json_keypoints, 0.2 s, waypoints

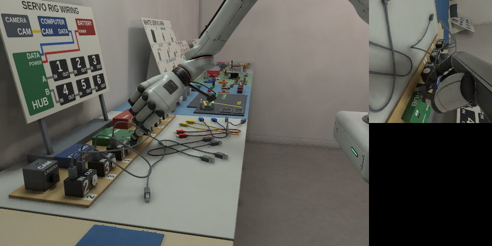R 735 -64 58, 70 0 -71, 0 100 0, 0, tips 29 59 175, 32 89 178, 8 53 98, -14 52 85, -30 52 79. Base. Camera 396 795 344, 21 -94 -28, -98 -22 1
{"arm": {"points": [650.7, -64.4, 143.9, 734.8, -74.3, 58.3, 734.7, -54.3, 58.3], "thumb": [29.4, 58.5, 174.8], "index": [32.1, 89.3, 178.1], "middle": [7.9, 52.5, 97.8], "ring": [-13.9, 52.3, 85.0], "little": [-29.9, 52.2, 79.5]}, "base": [0.0, 0.0, 0.000]}

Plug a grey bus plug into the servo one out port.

{"arm": {"points": [650.5, -64.5, 150.2, 737.8, -74.5, 67.9, 737.8, -54.5, 67.8], "thumb": [30.5, 72.5, 169.6], "index": [30.4, 74.6, 173.6], "middle": [7.9, 52.6, 97.7], "ring": [-14.0, 51.5, 85.7], "little": [-29.1, 52.3, 79.4]}, "base": [0.0, 0.1, 0.000]}
